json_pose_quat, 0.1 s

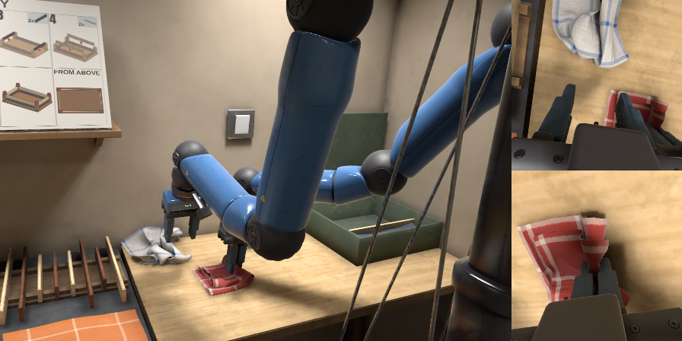R 472 153 26, 1 11 -99, -1 -99 -11, 10. L 536 275 107, 31 0 -95, 0 -100 0, 52. Base. Camera -424 577 549, 85 -45 -26, -45 -89 5
{"right": {"position": [0.472, 0.153, 0.026], "rotation": [0.057, -0.998, 0.006, -0.003], "gripper": 0.010}, "left": {"position": [0.536, 0.275, 0.107], "rotation": [0.002, -0.988, 0.000, -0.156], "gripper": 0.052}, "base": [0.000, 0.000, 0.000]}

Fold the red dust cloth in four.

{"right": {"position": [0.473, 0.146, 0.053], "rotation": [0.103, -0.995, 0.005, -0.016], "gripper": 0.005}, "left": {"position": [0.535, 0.274, 0.108]}}
